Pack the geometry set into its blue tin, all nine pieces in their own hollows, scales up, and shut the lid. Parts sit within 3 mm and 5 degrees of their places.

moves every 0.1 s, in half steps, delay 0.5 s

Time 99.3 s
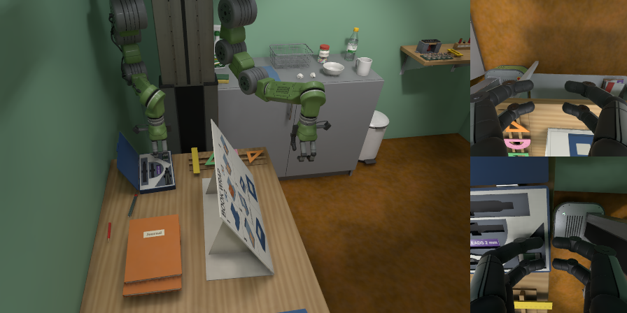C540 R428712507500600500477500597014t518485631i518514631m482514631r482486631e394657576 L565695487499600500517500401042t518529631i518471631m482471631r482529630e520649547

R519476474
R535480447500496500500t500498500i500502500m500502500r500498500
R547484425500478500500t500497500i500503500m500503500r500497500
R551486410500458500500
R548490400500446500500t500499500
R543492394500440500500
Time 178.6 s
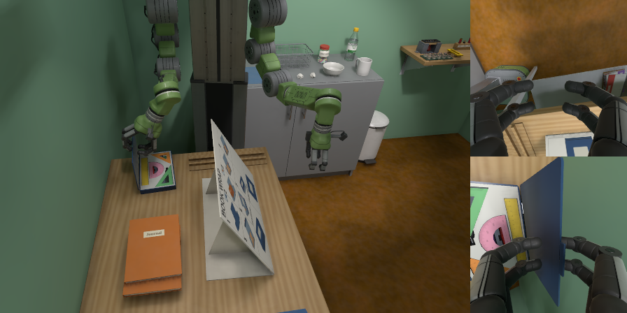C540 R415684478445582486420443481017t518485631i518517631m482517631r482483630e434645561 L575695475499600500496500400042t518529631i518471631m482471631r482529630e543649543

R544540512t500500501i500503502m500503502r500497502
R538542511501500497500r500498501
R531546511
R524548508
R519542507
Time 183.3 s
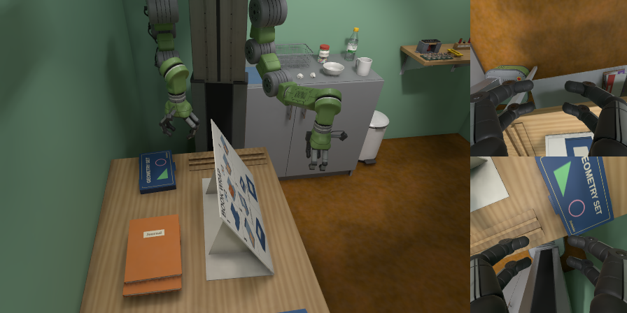C540 R451682500500600500402500520055t518465636i518535636m482536635r482464635e432642571 L575695475499600500496500400042t518529631i518471631m482471631r482529630e543649543

hold
hold
hold
hold
hold
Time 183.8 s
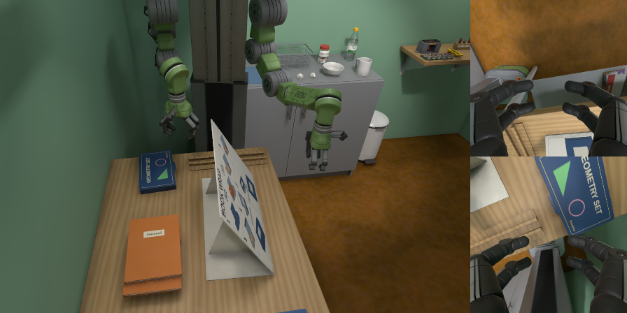C540 R451682500500600500402500520055t518465636i518535636m482536635r482464635e432642571 L575695475499600500496500400042t518529631i518471631m482471631r482529630e543649543

hold
hold
hold
hold
hold
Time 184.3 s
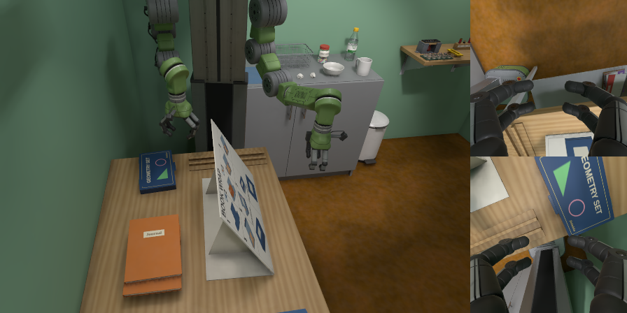C540 R451682500500600500402500520055t518465636i518535636m482536635r482464635e432642571 L575695475499600500496500400042t518529631i518471631m482471631r482529630e543649543

done
